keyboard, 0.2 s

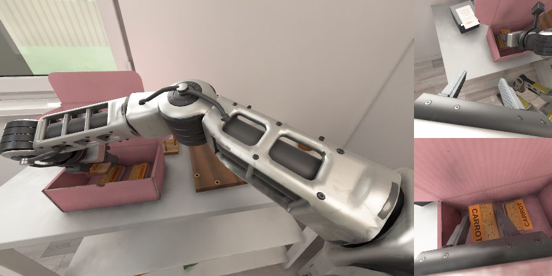R -328 296 333, -9 78 62, 99 0 15, 57. L -500 116 127, 16 87 47, 95 0 -31, 70. Base. Head -26 32. Camera 1227, 0 53 85, 100 0 0

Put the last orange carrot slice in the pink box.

R> f23 w5 x3
